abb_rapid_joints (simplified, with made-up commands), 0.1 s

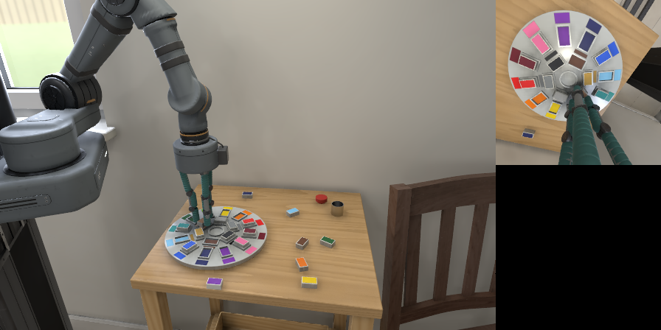R joints -73 105 37 124 -6 21 11, 371 -16 41, 1 -1 -100, -74 -68 0, 23. Torso joints 760. Base. Camera 307 -753 500, 22 89 -41, 97 -26 -4
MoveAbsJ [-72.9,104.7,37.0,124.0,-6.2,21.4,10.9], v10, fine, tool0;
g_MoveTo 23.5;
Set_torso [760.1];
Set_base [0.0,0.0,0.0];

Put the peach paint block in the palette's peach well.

MoveAbsJ [-72.7,104.5,37.3,123.7,-6.3,21.4,12.5], v20, fine, tool0;
g_MoveTo 20.4;
